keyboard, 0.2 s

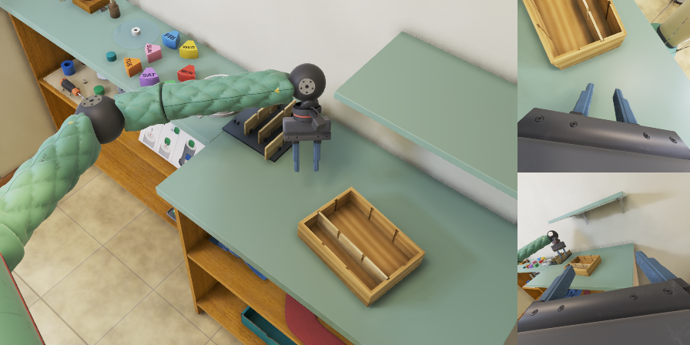R 280 900 187, 38 7 92, 92 7 -38, 110. L 116 1066 870, 2 87 -50, -100 1 -4, 36. Base. Camera 1979, 0 78 62, 100 0 0

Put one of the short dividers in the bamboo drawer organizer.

L> a22 f2 w46 i6 e8
